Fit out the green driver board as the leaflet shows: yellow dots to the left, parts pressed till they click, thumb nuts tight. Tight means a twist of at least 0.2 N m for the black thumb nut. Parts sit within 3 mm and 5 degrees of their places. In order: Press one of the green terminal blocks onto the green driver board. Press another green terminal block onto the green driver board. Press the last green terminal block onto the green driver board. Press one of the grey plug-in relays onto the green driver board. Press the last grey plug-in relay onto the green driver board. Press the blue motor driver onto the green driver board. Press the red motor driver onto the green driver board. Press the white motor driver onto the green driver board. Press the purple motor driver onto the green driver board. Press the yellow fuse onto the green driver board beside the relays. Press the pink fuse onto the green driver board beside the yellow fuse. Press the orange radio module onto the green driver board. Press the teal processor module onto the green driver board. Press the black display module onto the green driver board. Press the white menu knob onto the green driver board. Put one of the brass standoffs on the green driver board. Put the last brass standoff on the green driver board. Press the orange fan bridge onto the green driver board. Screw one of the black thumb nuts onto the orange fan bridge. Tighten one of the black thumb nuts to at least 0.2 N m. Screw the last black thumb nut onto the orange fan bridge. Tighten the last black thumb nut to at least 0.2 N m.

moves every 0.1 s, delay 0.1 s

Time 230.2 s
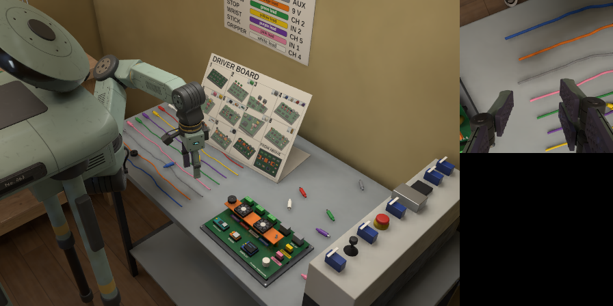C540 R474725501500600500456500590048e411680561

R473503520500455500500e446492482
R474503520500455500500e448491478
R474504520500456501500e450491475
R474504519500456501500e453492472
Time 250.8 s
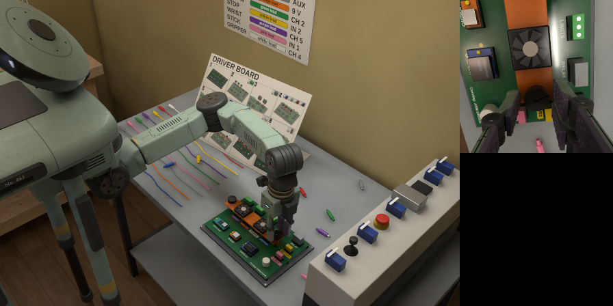C540 R533732443500600500582500557033e492690521

R500499500500476500500
R500499500500461500500
R500500500500450500500
R500500500500445500500
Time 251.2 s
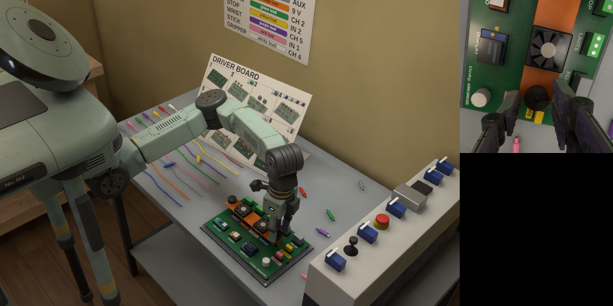C540 R533731443500600501550500587033e492687521

R500500500500445500500
R500499500500443500500
R500500500500444500500
R500500500500444499500
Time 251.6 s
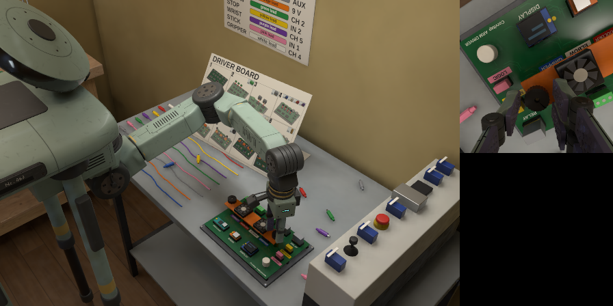C540 R533731443499600500470499596033e490682521

R500500500500443500500
R500500500499443500500e498496501
R501500500499443500500
R500500501500444500500e501503501
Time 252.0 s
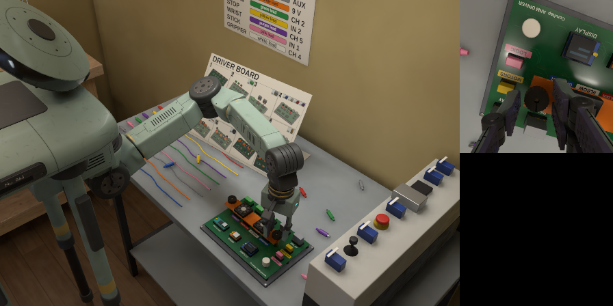C540 R533731443500600500409500542033e488677520

R500499501500443500500e500502501
R500500500500443500500e499498500
R500500500500444500500e500500499
R500500499500444500500
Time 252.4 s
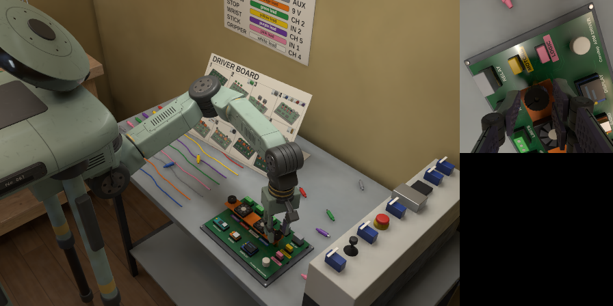C540 R533731443500600500408500460033e488677521

R500500500500444500500e501503500
R500500501500443500500e501501500
R500501500500443500500e501503501
R500500500500444500500e501501500
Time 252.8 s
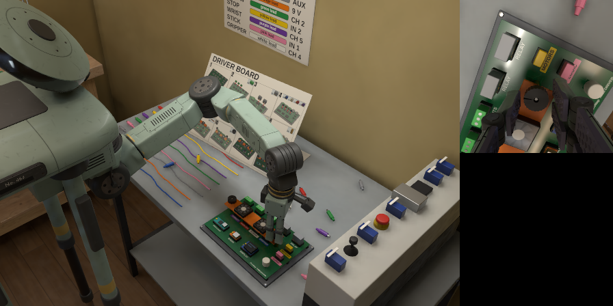C540 R533731443500600500467500405033e488677521

R499500500500443500500
R500500500500443500500e500500500
R500500500500444500500e501502499
R500500500500444500500e501503500
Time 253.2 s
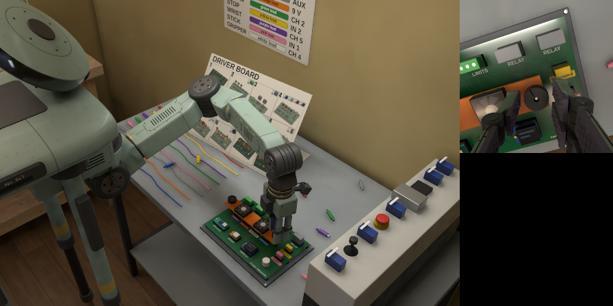C540 R533731443501600500549500413033e488676521

R500499500500444500500e501501500
R500500499500444500500
R500501500500446500500
R500500500500455500500
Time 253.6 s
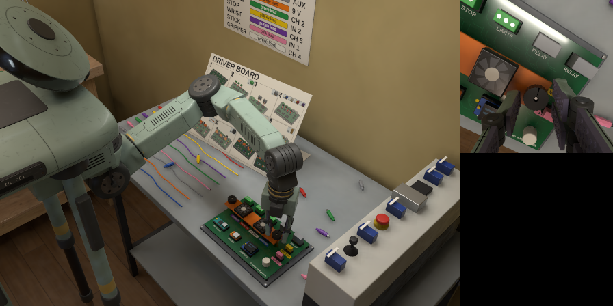C540 R533732443500600500597500478033e488676520

R500500500499468500500
R500500500500483500500
R500500500500494500500
hold
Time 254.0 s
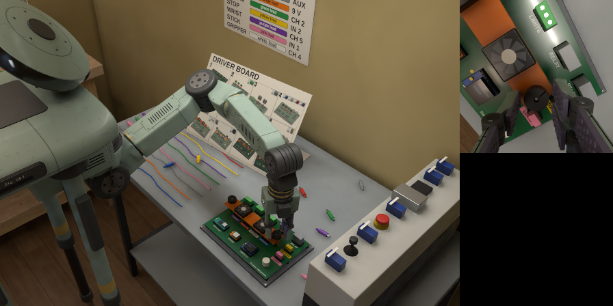C540 R533732443500600501598500518033e486671520

R500500500500500500488
hold
hold
hold
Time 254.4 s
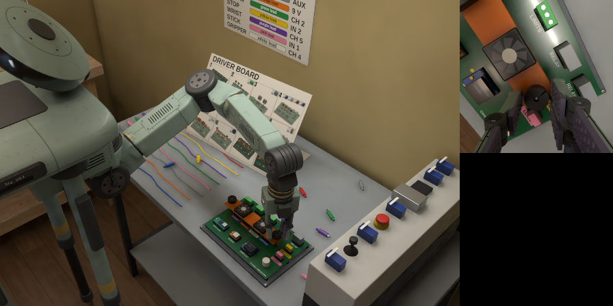C540 R533732443500600500598500518026e486671519

R500500500500502500500
R500500500500512500500e502508502
R500500500500524500495
R500500500500539500500
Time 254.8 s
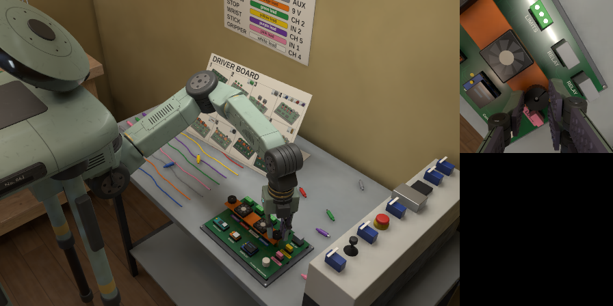C540 R533732443500600500600500506024e486672520

R500500500500550500500
R500500500500555500500
R500500500500556500500
R500500500500556501500
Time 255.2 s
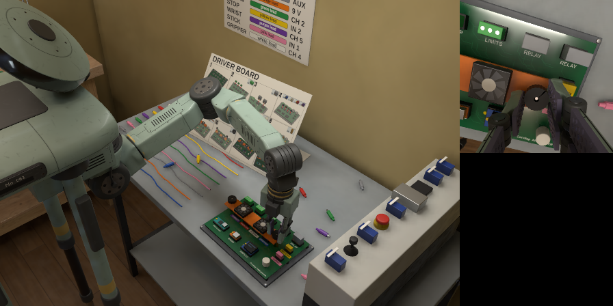C540 R533732443501600500578500437024e488678521

R501500500500556501500e506518502
R501500500500556500500
R501500500500557500500
R501500500500555500500
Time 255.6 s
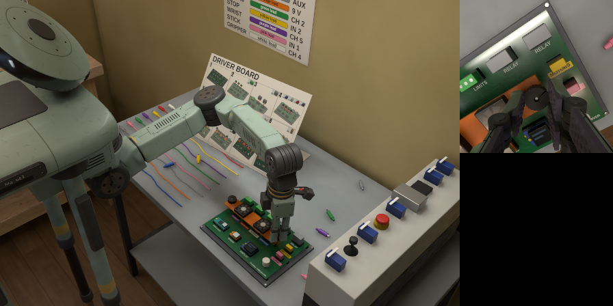C540 R533732443500600500505500400024e491685521

R501500500500556500500e500501500
R501500499500557500500
R501500499499557500500
R501500499499557500500e498496501
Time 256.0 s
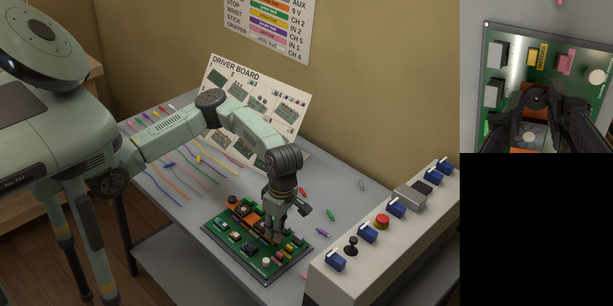C540 R533732443500600500430500429024e491687521

R501500499499557500500
R500500499500557500500
R500500499500557500500e500499500
R500500499499557500500e498494501
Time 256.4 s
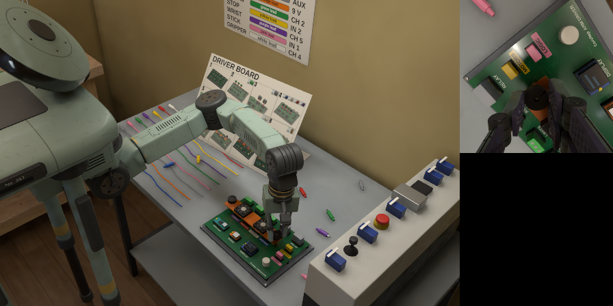C540 R533732443500600500400500505024e492688521

R500500499499556500500
R500500499500556500500e500499499
R500500499500556500500e499495499
R499500499500556500500
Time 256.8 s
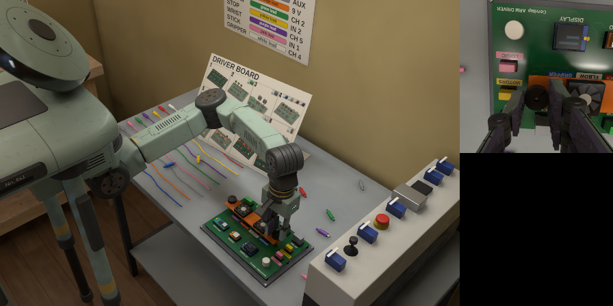C540 R533732443500600500437500578024e491687521

R499500499500556500500e502504499
R499500499500556500500e499497500
R499500499500557500500
R499500499500556500500
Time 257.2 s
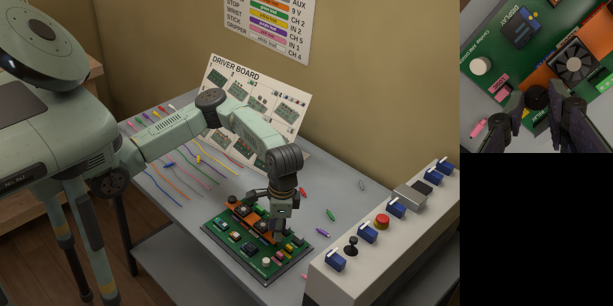C540 R533732443500600500516500599024e491687521

R499500500500554500500
R499500500500546501500
R499500500500532501500
R499500500500517500500
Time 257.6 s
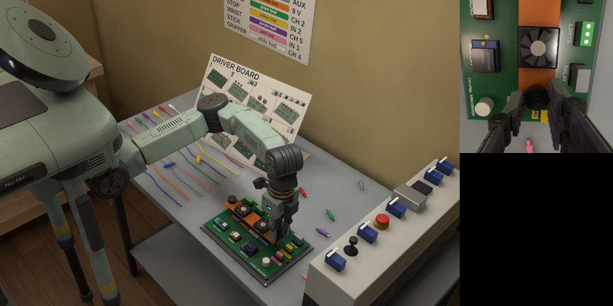C540 R533732443500600500577500564024e493691521

R499500500500506500500
hold
hold
R500500500500499500510
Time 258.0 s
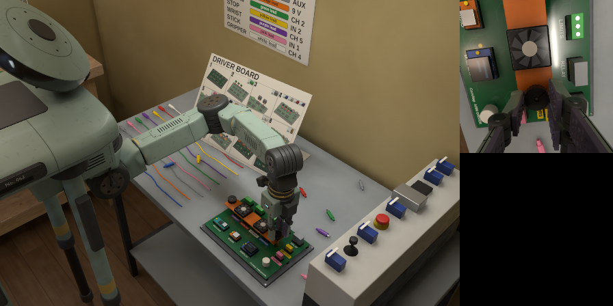C540 R533732443500600500583500556024e493691521

R500500500500499500509
hold
hold
R500500500500498500500
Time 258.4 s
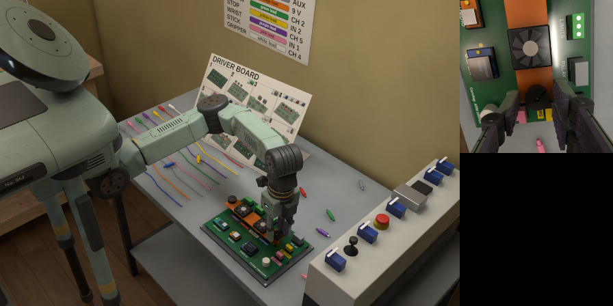C540 R533732442500600500583500556033e493691520

R500499500500488500500
R500499500500476500500
R500499501500462500500
R500499500500450500500
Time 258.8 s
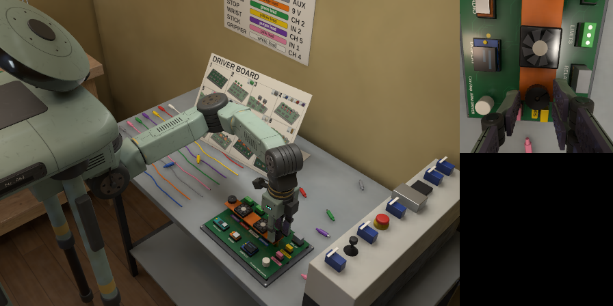C540 R533731443500600500566500575033e493690521

R500500500500445500500
R500500500500444500500
R500500500499444500500
R500500500500443500500
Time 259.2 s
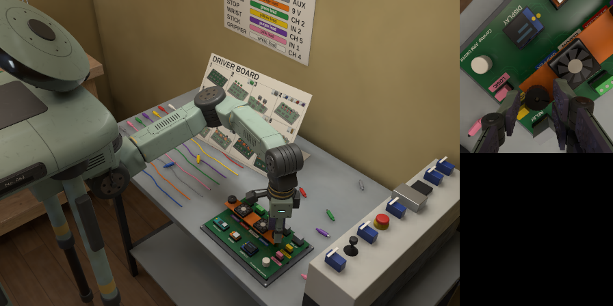C540 R533731443500600500491500600033e491685521

R500500500500443500500
R500500500500443500500
R500500500499444500500
R500500500499444500500e497493500
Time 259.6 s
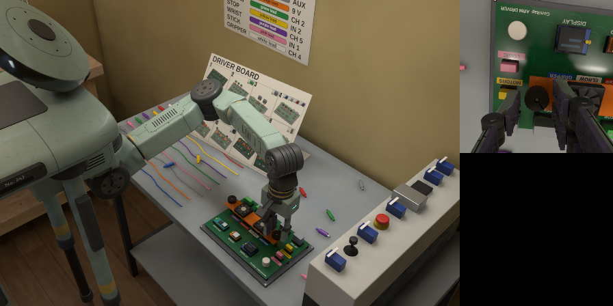C540 R533731443500600500420500560033e489679521

R500499501500444500500e498496500
R500500500500444500500e498496500
R500500500500443500500e500501501
R500500500500443500500
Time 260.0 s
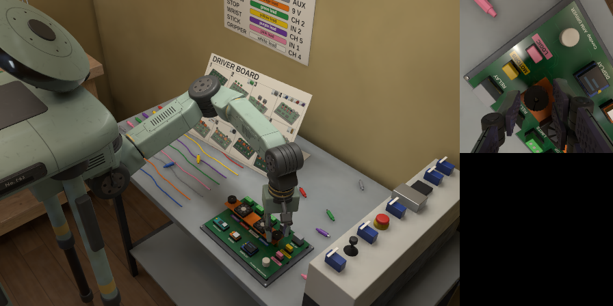C540 R533731443500600500402500481033e488676521

R500500500500443500500e501503500
R500500500500444500500
R500500500500445500500e501502500
R500500501500444500500e502503500
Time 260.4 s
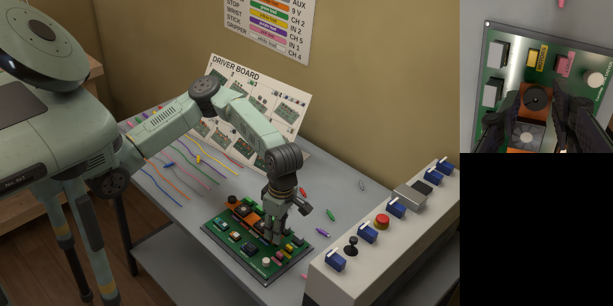C540 R533731443500600500448500415033e488676521

R500500500500443500500e501500499
R500500500500444500500e501502500
R500500500500444500500
R500500500500444500500e500499499
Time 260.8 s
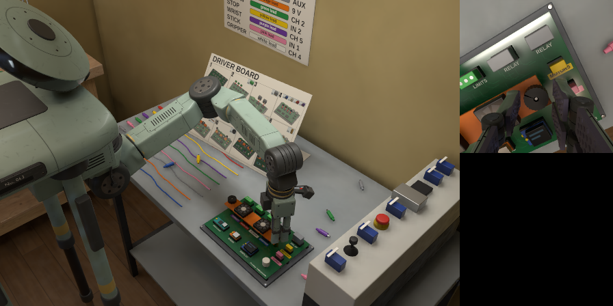C540 R533731443500600500529500404033e488677521

R500500500500443500500e501501499
R500500500500443500500e500500500
R500500500500443500500e501502500
R499500500500445500500
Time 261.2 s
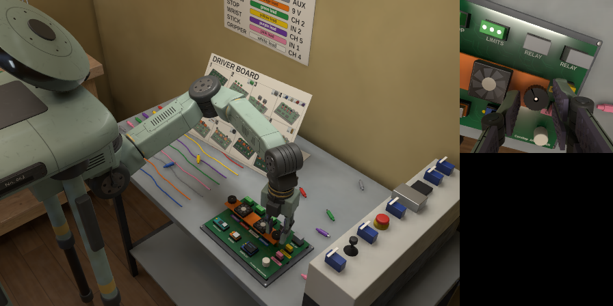C540 R533731443500600500594500467033e488677521

R500501499500455500500
R500501500500468500500e498494499
R500501500500482500500
hold
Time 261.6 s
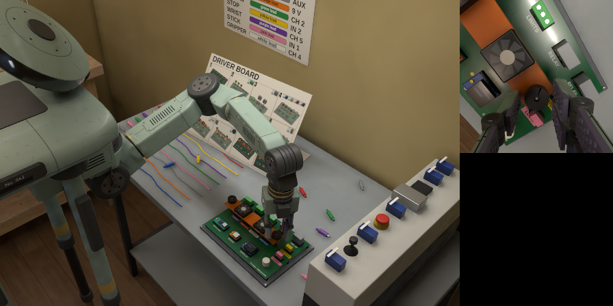C540 R533732443500600501599500516033e487674520

hold
R500499500500500500488
R500500500
hold
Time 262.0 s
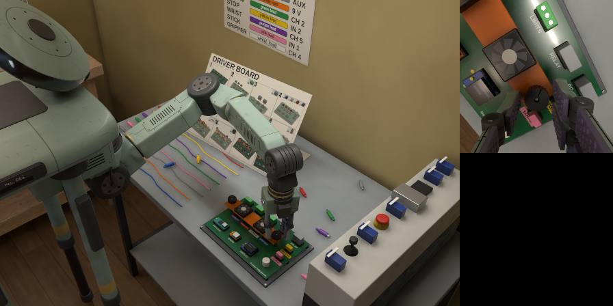C540 R533732443500600501598500518032e487674520

hold
R500500500500502500500
R500500500500512500500
R500500500500524500496
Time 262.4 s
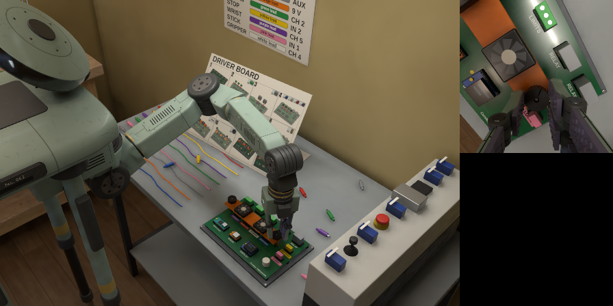C540 R533732443500600501599500515024e487674520

R500500500500539500500
R500500500500551500500
R500500500500556500500
R500500500500555501500
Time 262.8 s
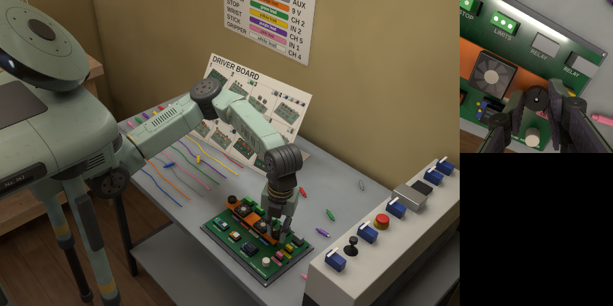C540 R533732443501600501589500455024e488678521

R500500500500557501500e506518501
R500500500500557500500
R500500500500555500500
R500500500500557500500
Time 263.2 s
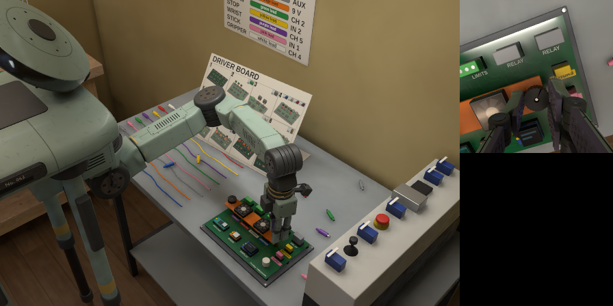C540 R533732443501600500526500404024e491685521

R500500500500557500500e500500500
R500500499500556501500
R500500499500556501500e501501499
R500500499500557500500e498494500
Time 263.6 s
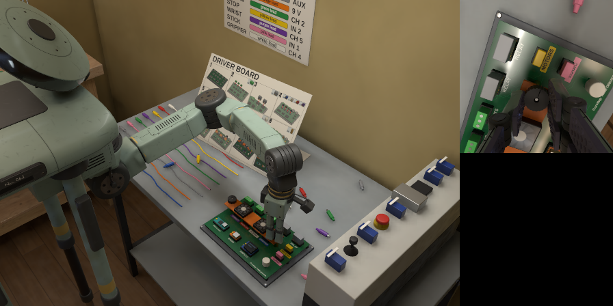C540 R533732443500600500446500416024e491687521

R500500499499556500500
R500500500500556500500
R500500499500556500500e500499500
R500500499500557500500
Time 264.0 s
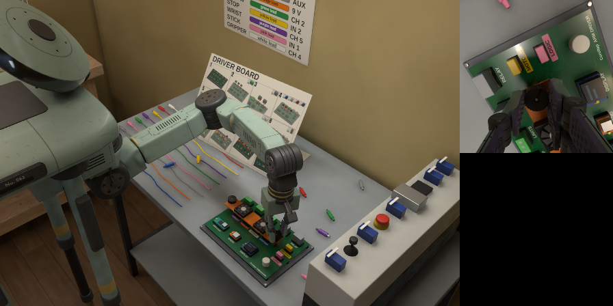C540 R533732443500600500401500484024e491688521

R500500499500556500500e502504499
R500500499500557501500e499497500
R500500499500557501500e499495499
R500500499500556500500
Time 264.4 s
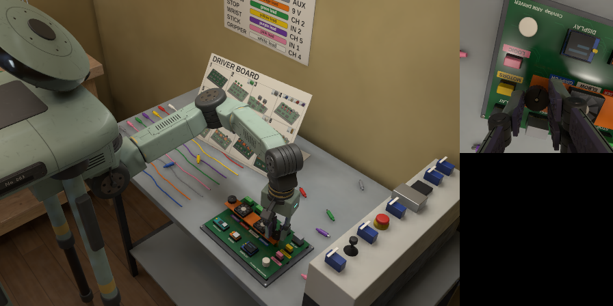C540 R533732443500600500422500562024e491687521

R500500499500557500500e501501499
R500500499500557500500e499497500
R500500499500556500500
R500500500500556500500e500499500
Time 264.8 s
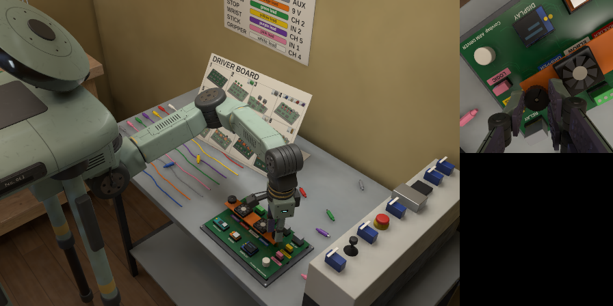C540 R533732443500600500495500600024e491687521

R500500500500557500500e499495500
R500500499500555500500
R500500500500544500500
R500500500500532500500
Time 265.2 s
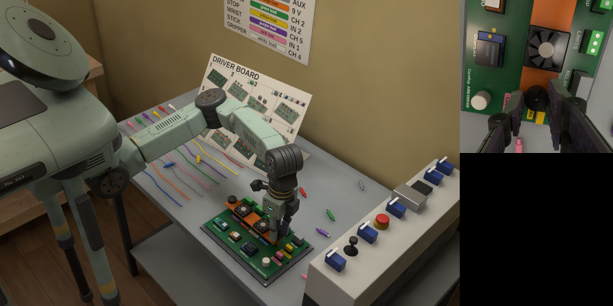C540 R533732443500600500568500573024e491687521

R500500500500518500500
hold
hold
R500500499500500500510
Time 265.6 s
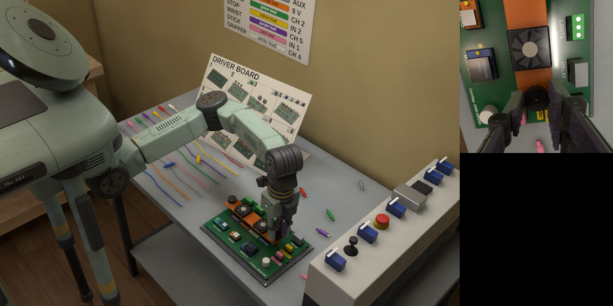C540 R533732443500600500583500556024e492689521

R500500500500500500509
R500500500
hold
hold
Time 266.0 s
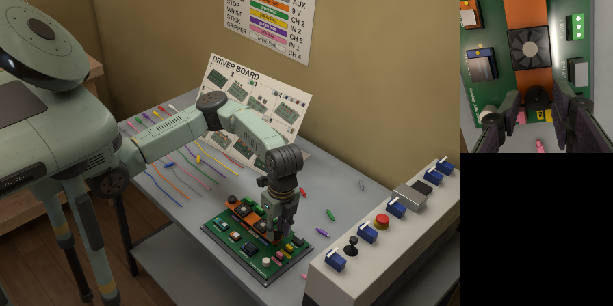C540 R533732443500600500583500556033e492689521

R500499500
R500498500500498500500
R500498500500489500500
R500499500500476500500
R500500500500461500500
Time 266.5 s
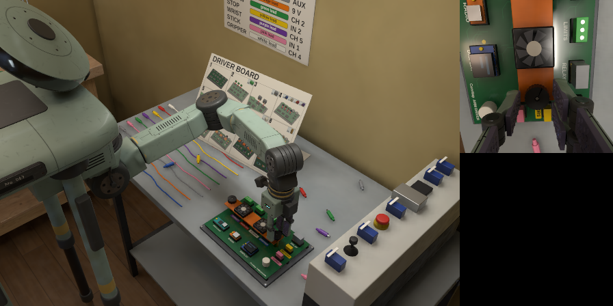C540 R533731443500600500576500565033e492688521

R500500500500449500500
R500500500500444500500
R500500500500444500500
R500500500500445500500
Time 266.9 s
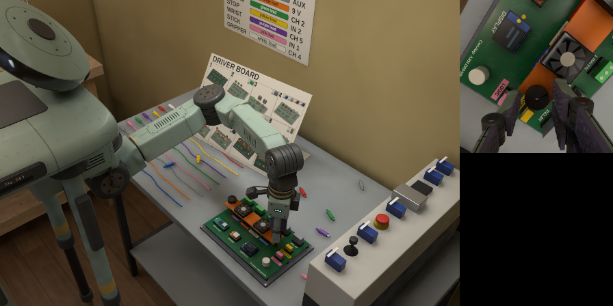C540 R533731443500600500512500599033e491684521

R500500500500444500500
R500500500500444500500
R500500500500443500500e497494500
R501499501500442500500e498498501
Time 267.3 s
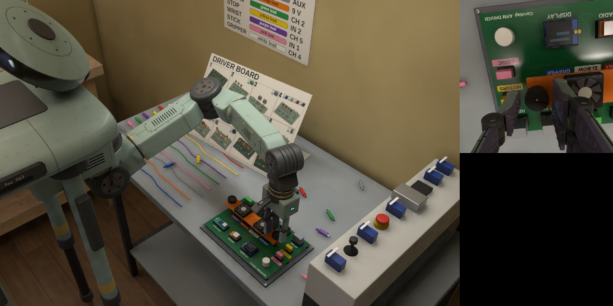C540 R533731443500600500434499575033e489678520

R501500500500444500500
R500500500500444499500e499500501
R500500500500443499500
R500500501500443500500e501504502
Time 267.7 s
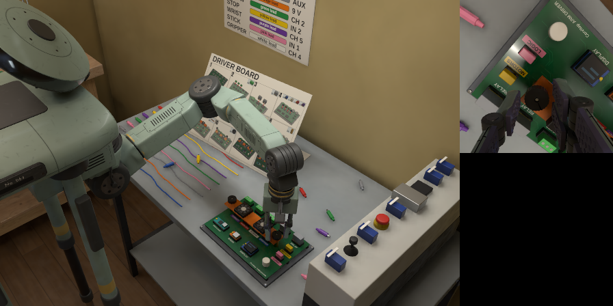C540 R533731443500600500400500501033e488676520

R500500500500444500500
R500500499500443500500e501503501
R500500500500444500500e501504501
R500500500500444500500
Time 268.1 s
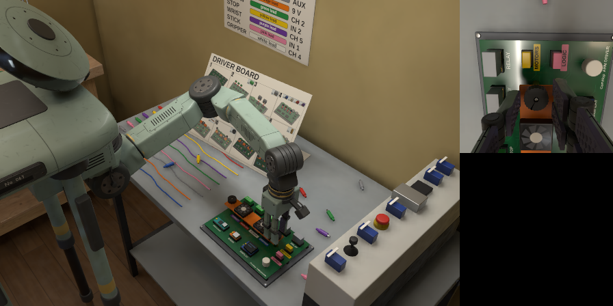C540 R533731443500600500432500427033e488677521

R500500500500444500500e499500501
R499500500500444500500e500502501
R500500500500443500500e501504501
R500500500500443500500e500500500
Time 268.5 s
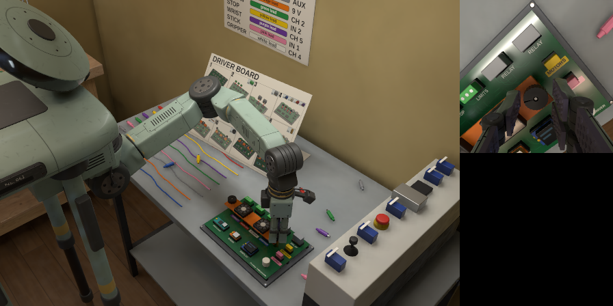C540 R533731443500600500509500400033e488677521

R500500500500444500500e499498500
R500500500500444500500e501502500
R500500500500445500500
R500500500500443500500e497490498
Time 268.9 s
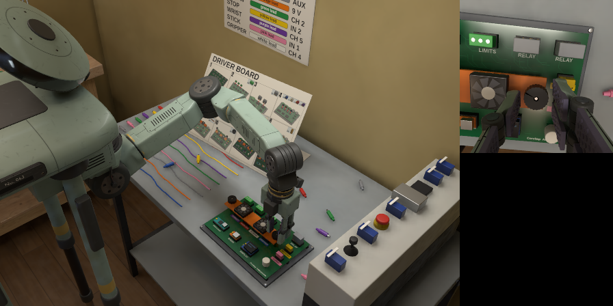C540 R533731443500600500579500439033e488677521

R500500500500445500500e500500500
R500500500500456500500
R500501500500467500500e500499499
R500501500500482500500
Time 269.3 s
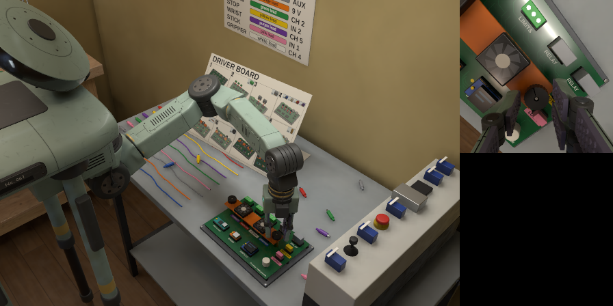C540 R533732443500600500600500507033e488676520

R499503500
R500503500
hold
hold
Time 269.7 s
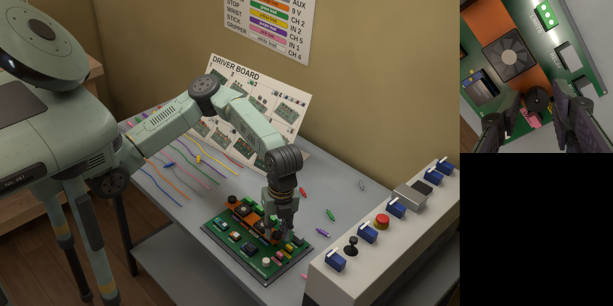C540 R533732443500600500598500518033e487675520

R500500500500500500483
hold
hold
hold
hold
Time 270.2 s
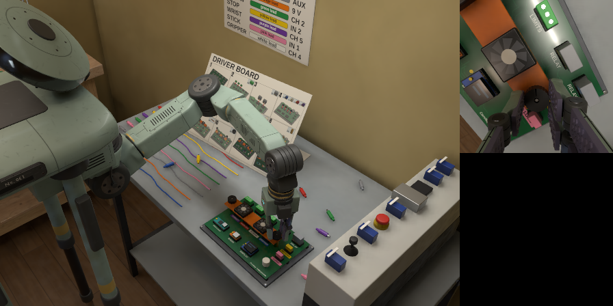C540 R533732443500600500598500518025e487675520

hold
hold
hold
R500500500500502500490
